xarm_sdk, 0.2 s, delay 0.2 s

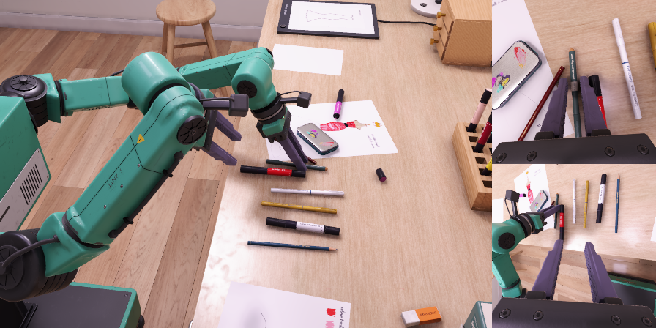R 542 17 220, 33 49 -81, -6 -84 -54, 32. L 660 230 15, 49 -3 -87, -6 -100 0, 18. Camera 652 -604 743, -10 74 -66, 99 13 -1
right.set_servo_cartesian([541.9, 16.9, 220.4, -146.4, -14.3, -13.1])
right.set_gripper_position(340)
left.set_servo_cartesian([660.0, 230.3, 15.0, -179.9, -29.7, -3.6])
left.set_gripper_position(191)

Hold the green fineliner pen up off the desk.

right.set_servo_cartesian([542.0, 16.9, 220.3, -146.4, -14.2, -13.1])
left.set_servo_cartesian([661.2, 229.8, 14.8, -179.9, -29.9, -3.6])
left.set_gripper_position(0)
